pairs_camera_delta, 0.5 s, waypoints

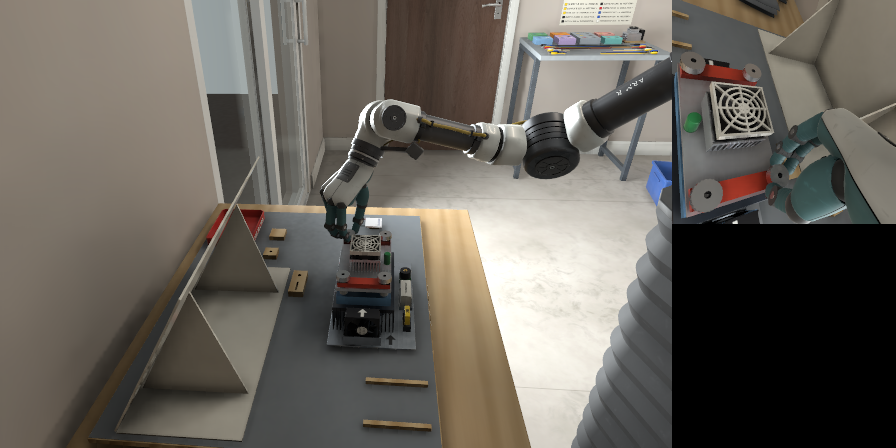R 26 15 964, 3 85 53, -71 39 -58, 15, tips 16 31 124, 24 61 125, 6 61 124, -10 41 57, -21 41 51. Base. Camera 1466, -2 -85 -52

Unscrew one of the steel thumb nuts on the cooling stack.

position x=-1 y=+0 z=+0 rotation rx=-1.2 ry=-20.1 rz=-12.0 grip=-15 thumb thumb_x=+0 thumb_y=+11 thumb_z=-3 index index_x=-1 index_y=-6 index_z=-2 middle middle_x=+0 middle_y=-5 middle_z=-2 ring ring_x=-1 ring_y=+1 ring_z=+0 little little_x=+0 little_y=+0 little_z=+0 | base forward=+0 left=+0 turn_left=+0.0
